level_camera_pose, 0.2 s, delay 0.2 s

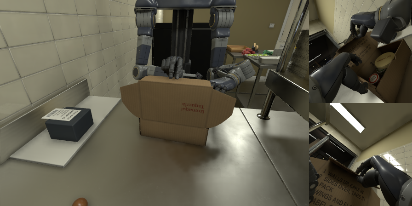R 64 172 509, -24 22 -95, -6 -98 -21, 0, tips 16 39 124, 26 51 125, 5 52 124, -10 43 56, -22 42 51. L 192 291 536, -46 82 -34, 67 57 47, 67, tips 14 -8 121, 24 -90 125, 6 -90 125, -10 -40 66, -21 -39 60. Base. Camera 404, 0 46 89, 100 0 0
R516543377476522405494402479000t500500500i500500500m500500500r500500500l500500500 L548573384454582466567557547067t500500500i500500500m500500500r500500500l500500500 B500500500

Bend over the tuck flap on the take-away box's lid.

R516549375476508403498400492000t502526488i494488494m500488494l501500500 L548575384454582466566557548084t506517499r500500501
